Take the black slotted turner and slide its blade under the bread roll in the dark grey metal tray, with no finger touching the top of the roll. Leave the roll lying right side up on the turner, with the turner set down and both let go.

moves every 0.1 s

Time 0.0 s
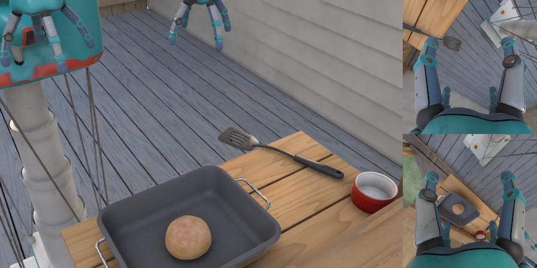C536 R435574410500600500585500553126t500427623i572500623m500572623r428500623e373531376 L501586461500600500415500447126t500573623i573500623m500427623r427500623e522551528

R499499501 L499499501
R499501501e501507499 L499501501
R500507501e503519498 L500507501e501511499
R500515500e505530498 L500515500e501520498
R500521500e505536498 L500521500e501526498
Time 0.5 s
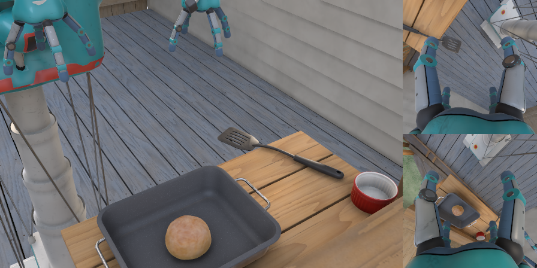C536 R435580410500600501585500553126t500427623i572500623m500572623r428500623e374539375 L501591460500600500415500447126t500573623i573500623m500427623r427500623e522555527

R500526501e505539498 L500526500e501528499
R499524501e504535498 L499524501e501526500
R499518501e502527499 L499518501e501521499
R500517501e502525500 L499517501e500520499
R500519501e503528500 L500519501e501523499
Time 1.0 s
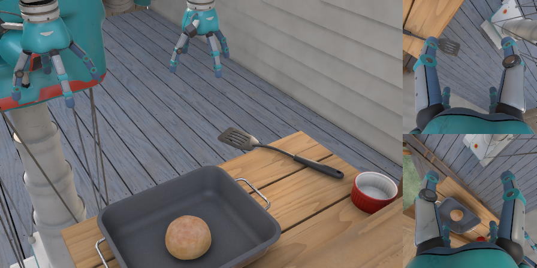C536 R435592410500600500585500553126t500427623i572500623m500572623r428500623e376556374 L501604461500600500415500447126t500573623i573500623m500427623r427500623e523569527

R499520501e503529499 L500520501e501524499
R499516500e502525499 L500516500e501520499
R499512500e503522500 L499512501e500518499
R499507501e503517501 L499506501e501514498
Re501509500
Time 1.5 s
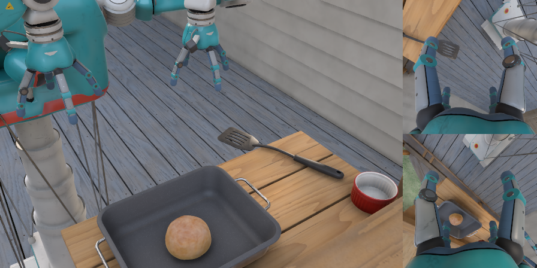C536 R435599410500600501585500553126t500427623i572500623m500572623r428500623e377569374 L501611461500600500415500447126t500573623i573500623m500427623r427500623e523579526

R500498501
hold
hold
L501500500t500499500i499500500m500501500r501500500
L508501497t500491500i491500500m500509500r509500500e499495501
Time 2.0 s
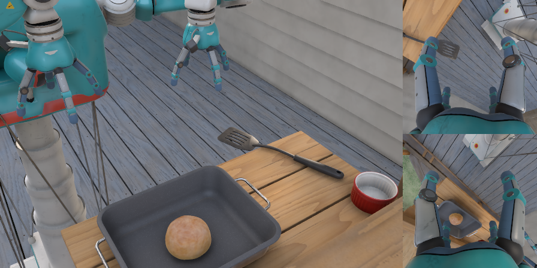C536 R435599410500600501585500553126t500427623i572500623m500572623r428500623e377570374 L501611460500600500415500447126t500572623i572500623m500428623r428500623e523580526

L517502493500499500500t500488500i488500500m500512500r512500500e499491503
L531503488500496500500t500489500i489500500m500511500r511500500e499490499
L542506483499492500500t500492500i489500500m500511500r511500500e501499493
L549509480499487499500t500494500i489500500m500511500r511500500e503507486
L552511479500483499500t500495500i489500500m500511500r511500500
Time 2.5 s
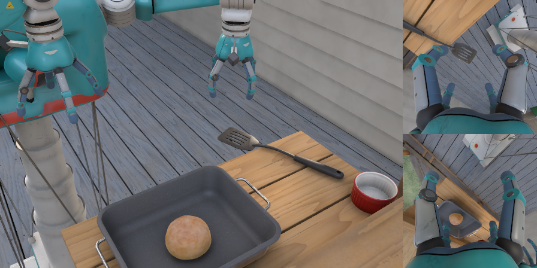C536 R435599410500600500585500553126t500427623i572500623m500572623r428500623e377570374 L522615452500600500424500435097t500557624i554500624m500446624r446500624e523578524

L552513478500480499500t500495500i489500500m500511500r511500500
L552515478499478500500t500494500i489500500m500511500r511500500
L552517479499476499500t500492500i489500500m500511500r511500500
L551518479500475499500t500492500i490500500m500510500r510500500
L549521479500473499500t500491500i495500500m500505500r505500500
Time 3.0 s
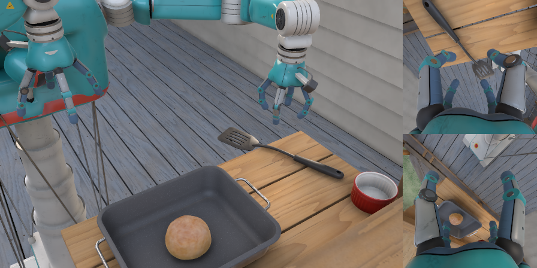C536 R435599410500600500585500553126t500427623i572500623m500572623r428500623e377570374 L550625440499600501459500409073t500547624i539500624m500461624r461500624e525585508

L548524480499471499500t500492500i496500500m500504500r504500500
L543527482499469499500t500500499i497500499m500503499r503500499
L537528484499468499500t500492498i485500496m500515496r515500496
L527530488500473499500t500497500i498500500m500502500r502500500
L519530492500481499500t500488498i487500497m500513497r513500497
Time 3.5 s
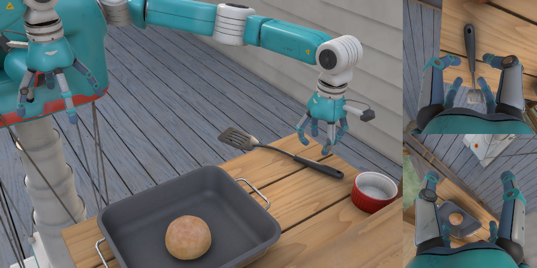C536 R435599410500600500585500553126t500427623i572500623m500572623r428500623e377570374 L570641431499600501511501401055t500538623i531500622m500469622r469500622e521590486

L510526496499489499500t500499501i507500502m500493502r493500502
L503519499
L500510500t500503501
hold
R499499501 L499499500m500498500r498500500
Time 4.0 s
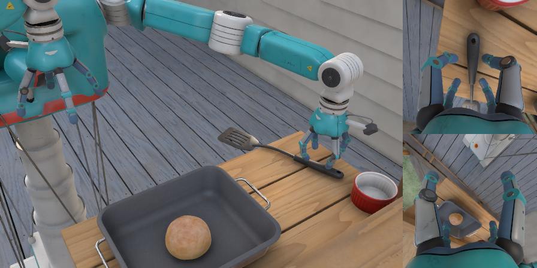C536 R435599410500600501585500553126t500427623i572500623m500572623r428500623e377570374 L571649430500600500517500401060t500537623i536500624m500464624r464500624e519593481

hold
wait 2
L499498501
L499497501
L499497502
L499497501
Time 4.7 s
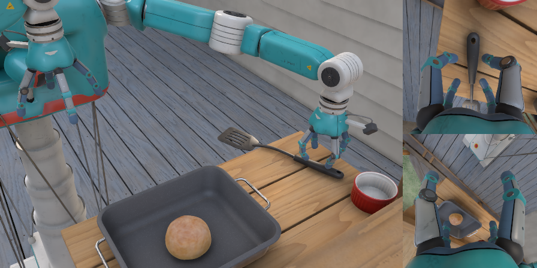C536 R435599410500600501585500553126t500427623i572500623m500572623r428500623e377570374 L571648431500600500517500401061t500537623i537500624m500463623r463500623e519593481

hold
hold
L499499500
L498501499500500499500
L498503498
L498504499499500499500
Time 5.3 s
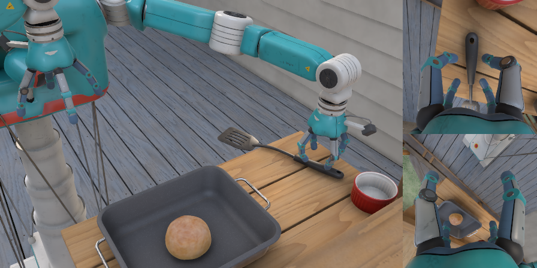C536 R435599410500600501585500553126t500427623i572500623m500572623r428500623e377570374 L571649430501600500517500401061t500537623i537500624m500463623r463500623e519593482

L498504499
L499504500
L500504500
L500504500
L499504501
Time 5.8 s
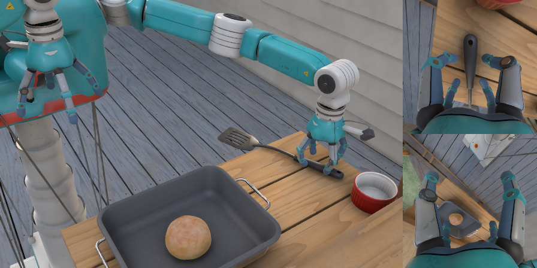C536 R435599410500600501585500553126t500427623i572500623m500572623r428500623e377570374 L571652429501600499517499401061t500537623i537500624m500463623r463500623e519595482

L499504501
L500504501
L500504500
L499504500
L499504501
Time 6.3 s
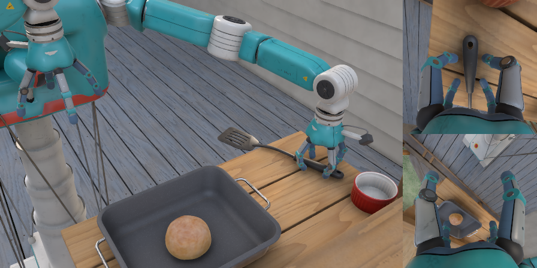C536 R435599410500600501585500553126t500427623i572500623m500572623r428500623e377570374 L570655429501600499517499401061t500537623i537500624m500463623r463500623e518596481

L500504501
L499498501
hold
hold
hold
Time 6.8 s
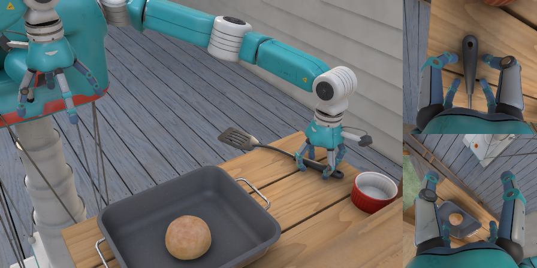C536 R435599410500600501585500553126t500427623i572500623m500572623r428500623e377570374 L570656429501600499517499401061t500537623i537500624m500463623r463500623e518596481

hold
L500499501
Lt500499500i498500500m500501500r501500500
Lt500491500i490500500m500510500r510500500
L500498501t500488500i487500500m500512500r512500500
Lt500488500i487500500m500512500r512500500
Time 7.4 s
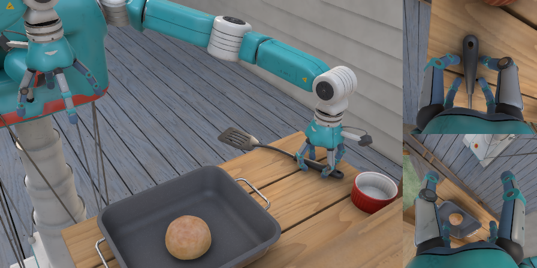C536 R435599410500600501585500553126t500427623i572500623m500572623r428500623e377570374 L570656430501600499517499401048t500530623i530500624m500469623r469500624e518596481

Li497500499r507500500
L499498500t500495498i491500497m500509497r509500497
Lt500489494i482500491m500516492r517500492
Lt500483491i473500486m500524487r524500487
Li475500487r521500489
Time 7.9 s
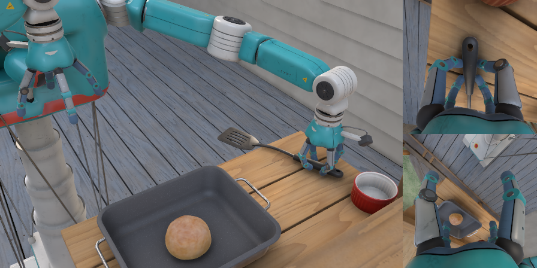C536 R435599410500600501585500553126t500427623i572500623m500572623r428500623e377570374 L570656429501600499517499401032t500523622i523500622m500478622r479500622e518596481

Li476500488m500521490
hold
Lm500520490
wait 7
L499492501
L499483501
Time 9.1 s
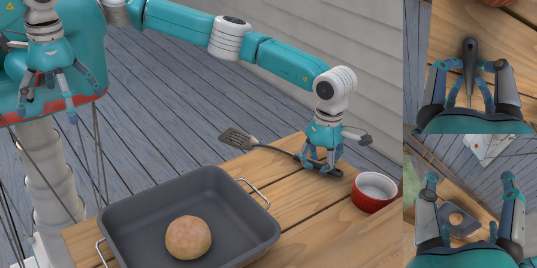C536 R435599410500600501585500553126t500427623i572500623m500572623r428500623e377570374 L570655429501600499517499401032t500523622i523500622m500478622r479500621e518596482

L499471501
L499459500501499501500
L497449498501492502500
L494444495500483501500
L490445492500476501500
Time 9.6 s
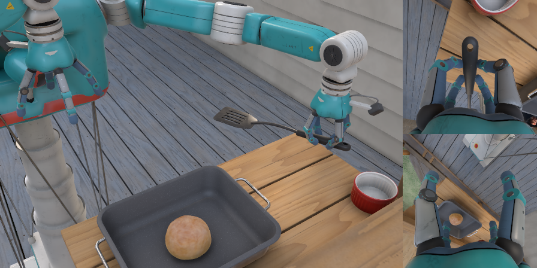C536 R435599410500600501585500553126t500427623i572500623m500572623r428500623e377570374 L570633428500600500529500404032t500523622i523500622m500478622r479500621e519585481

L487449489500472501500
L484456486500470499500i477501489m501520490r520501490
L483462485500470495500i477501489m501520490r520501490
L484469486500472490500i477501489m501520490r520501490
L485476487501474485500i477501489m501520490r520501490
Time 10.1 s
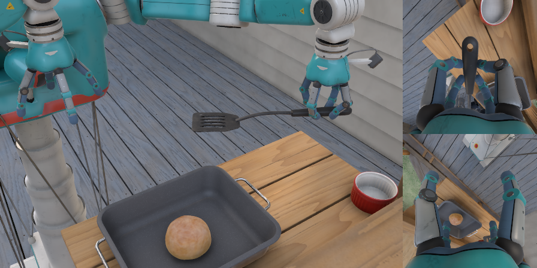C536 R435599410500600501585500553126t500427623i572500623m500572623r428500623e377570374 L562611420509600501574494433032t500523622i523500622m500478622r479500621e518575479

L485482487503476482500i477501489m501520490r520501490
L486485487505477481500i477502489m501520490r520502490
L488489489506478483500i477502489m501520490r520502490
L490492492506480486500i477502489m501520490r520502490
L493494495506485489500i477502489m501520490r520502490
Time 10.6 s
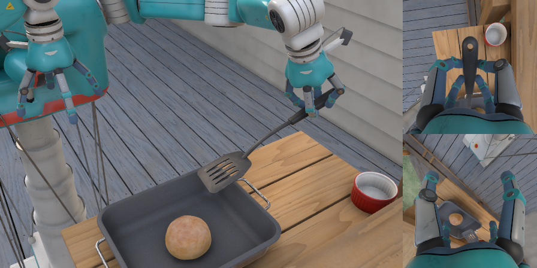C536 R435599410500600501585500553126t500427623i572500623m500572623r428500623e377570374 L556604414537591520589471466032t500523622i523500622m500478622r479500621e514573471

L496495496504491492500i477502489m501520490r520502490
L498497498502496495500i477502489m501520490r520502490
Li477502488m501520490r520502490
Li477502488m501520490r520502490
L499499501500500500500i477502489m501520491r520502490
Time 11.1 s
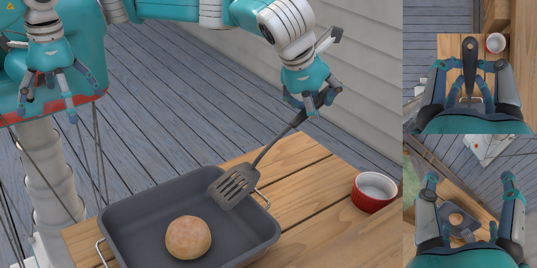C536 R435599410500600501585500553126t500427623i572500623m500572623r428500623e377570374 L556603413543586527589464472032t500523622i523500622m500478622r479500621e511572467

Li477502489m502520491r520502490
L499498501i477502489m502520490r520502490
Li477502489m502520490r520502490
L498500500500500500500i477502489m502520490r520502490
L495508496501500498500i477502489m502520490r520502490
L491516492503499496500i477502489m502520490r520502490
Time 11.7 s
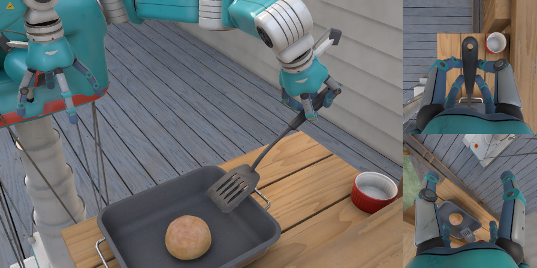C536 R435599410500600501585500553126t500427623i572500623m500572623r428500623e377570374 L555604413544585528589463472032t500523622i523500622m500478622r479500621e511573467

L488520489504499495500i477502489m502520490r520502490
Re500499500 L485521488503500495500i477502489m502520490r520502490e493508489
L483519488502500497500i477503489m502520490r520503490e493507491
L482516490i477503489m502520490r520503490e494507491
L485518492498500502500i477503489m502520490r519503490
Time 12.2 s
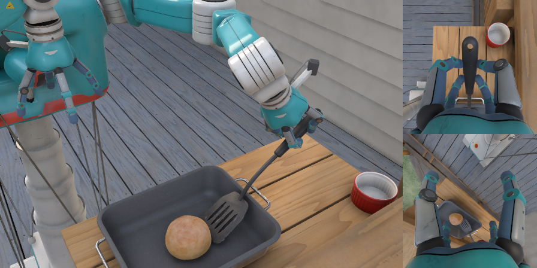C536 R435599410500600501585500553126t500427623i572500623m500572623r428500623e377569374 L547615406549581532586459471032t500523622i523500622m500478622r479500621e507578461

L488521493496500505500i477503489m502520490r519503490
L488522493495500507500t500484492i477503488m502520490r519503490
L486522492495500508500i477503488m502520490r519503490
L484519491495500508500i476503488m502520490r519503491
L484517491495500507500i476503488m502519490r519503491
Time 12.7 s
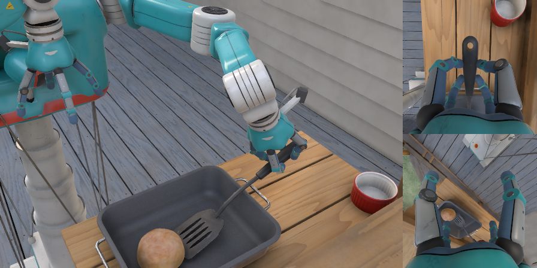C536 R435599410500600501585500553126t500427623i572500623m500572623r428500623e377569374 L539628401538589525591468474031t500523622i523500622m500478621r479500621e507584460

L484513491496500506500i476503488m502519491r519503491
L485510492497500505500i476503488m502519491r519503491
L485508492497500503500i476503488m502519491r519503491
L486506492498500502500i476503488m502519491r519503491
L486505492498500502500i476503488m502519491r519503491
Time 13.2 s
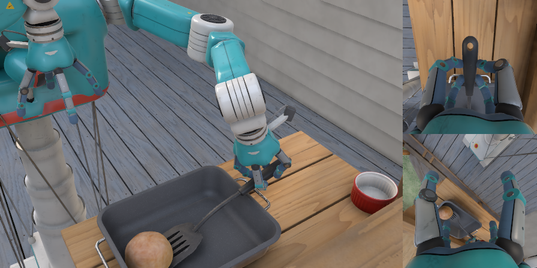C536 R435599410500600501585500553126t500427623i572500623m500572623r428500623e377569374 L531634396530593519594475476031t500523622i523500622m500478621r479500621e505588459

L486504492498500502500i476503488m502519491r519503491
L486504493499500502500i476503488m502519491r519503491
L488503494i476503488m502519491r519503491
L494501496t500483492i476503488m502519491r519503491
L498499499i476503488m503519491r518503491
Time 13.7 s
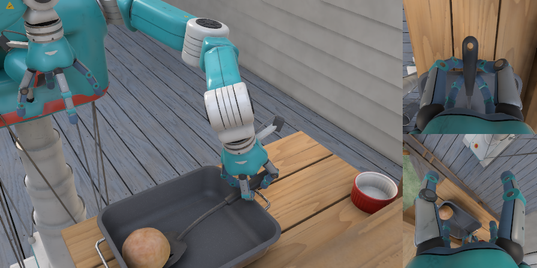C536 R435599410500600501585500553126t500427623i572500623m500572623r428500623e377569374 L525637393527595518595478476032t500523622i523500622m500478621r479500621e503589456

Li476503488m503519491r518503491
Li476503487m503519491r518503491
L499498501499500500500i476503487m503519491r518503491
L499499500497500503500i476503487m503519491r518504491
L499499499495500507500i476503487m503519491r518504491
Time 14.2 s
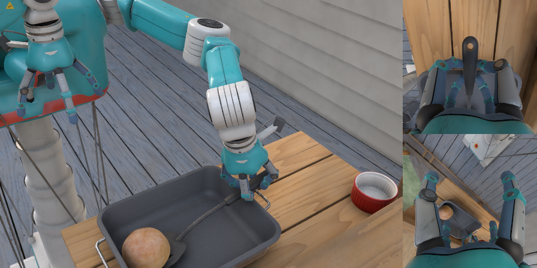C536 R435599410500600501585500553126t500427623i572500623m500572623r428500623e377569374 L525637392523596515595481477032t500523622i523500622m500478621r479500621e504589457

L501498501494500510500i476503487m503519491r518504491
L505495504492500511500t500484492i476504488m503519491r518504491
L509489507492500512500i477504488m503519491r519504491
L511486508492500512500i477504488m503519490r519504490
L508487506493500509500i477504488m503519490r519504490
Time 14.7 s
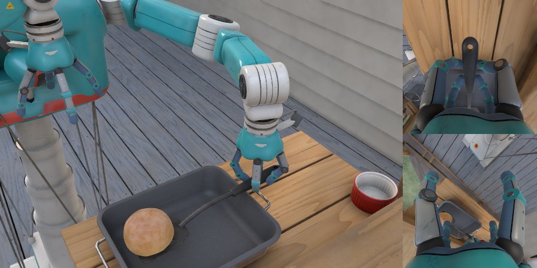C536 R435599410500600501585500553126t500427623i572500623m500572623r428500623e377569374 L529634394503600502598498478032t500523622i522500622m500478622r479500622e509589463

L505489505495500507500i477504488m503519490r519504490
L502493503i477504488m503519490r519504490
Li477504488m503519490r519504490
Li477504488m503519490r519504490
Li477504488m503519490r519504490
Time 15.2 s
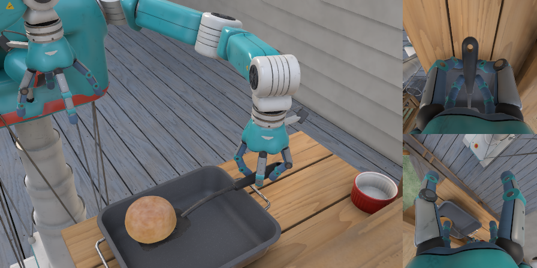C536 R435599410500600501585500553126t500427623i572500623m500572623r428500623e377569374 L529632395499600499598501478032t500523622i522500622m500478622r479500622e511588465

Li477504488m503519490r519504490
Li477504488m503519490r519504490
L502498504499498501500i477504489m503519491r519504491
L506498511499496501500i477504489m503519491r519504491
L512498521500492501500i477504488m503519490r519504490
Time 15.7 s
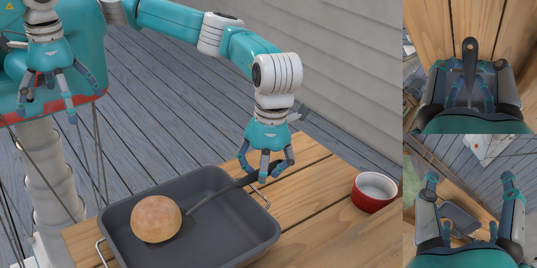C536 R435599410500600501585500553126t500427623i572500623m500572623r428500623e377569374 L531632398498600499598501482032t500523622i523500622m500478622r479500622e512589467

L516498529500487501500i477504488m503519490r519504490
L520497535499484501500i477504488m503519490r519504490
L523498539499483501500i477504488m503519490r519504490
L525498541499482501500i477504488m503519490r519504490e514506536
L524498541499482501500i477504488m503519490r519504490
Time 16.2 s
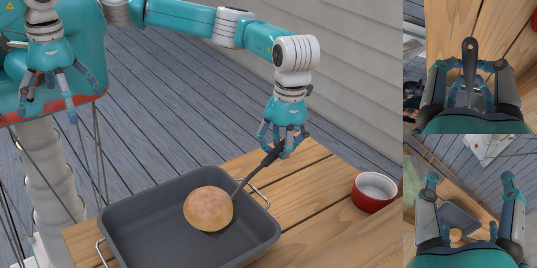C536 R435599410500600501585500553126t500427623i572500623m500572623r428500623e377569374 L544632418498600497599502514032t500523622i523500622m500478622r479500622e520591485

L524498540499482501500i477504488m503519490r519504490
L524498540499482501500i477504488m503519490r519504490
L524499540499482501500i477504488m503519490r519504490
L524503540499482501500i477504488m503519490r519504490
L523511538499483501500i477504489m503519491r519504490
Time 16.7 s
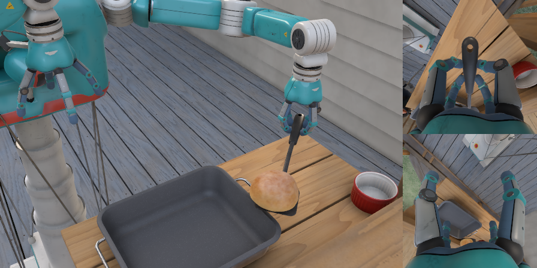C536 R435599410500600501585500553126t500427623i572500623m500572623r428500623e377569374 L557634439498600496589503546032t500523622i523500622m500478622r479500622e524591503

L521521534499485500500i477504489m503519491r519504490
L517527527499488500500i477504489m503519491r519504490
L511530518500492500500i477504488m503519490r519504490
L505527510500496500500i477504488m503519490r519504490
L501522504499498500500i477504488m503519490r519504490
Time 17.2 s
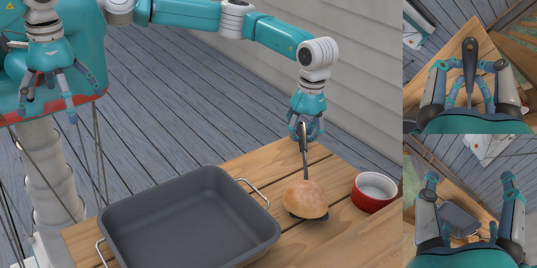C536 R435599410500600501585500553126t500427623i572500623m500572623r428500623e377569374 L564649450499600496580503560032t500523622i523500622m500478622r479500622e524596512

L500516501500499500500i477504488m503519490r519504490
L500511500501500499500i477504489m503519491r519504490
L500508500501500499500i477504489m503519491r519504490
L499506501501500500500i477504489m503519491r519504490
L499503501501500500500i477504488m503519490r519504490
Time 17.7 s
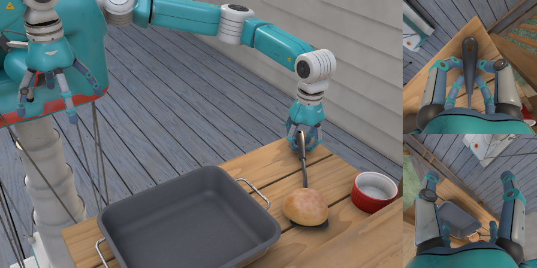C536 R435599410500600501585500553126t500427623i572500623m500572623r428500623e377569374 L564655450499600498579502561031t500523622i523500622m500478622r479500622e523599511

Lt500483492i477504489m503519491r518504491
Li477504489m503519491r518504491
Li477504489m503518491r518504491
Li477504488m503518491r518504491
Lt500491496i488502495m502510496r510502496
Lt500500499i499500500m500501500r501500500
Lt500501500i501500500m500499500r499500500
L499497501t500502500i502500500m500498500r498500500
Lt500503500i503500500m500497500r497500500
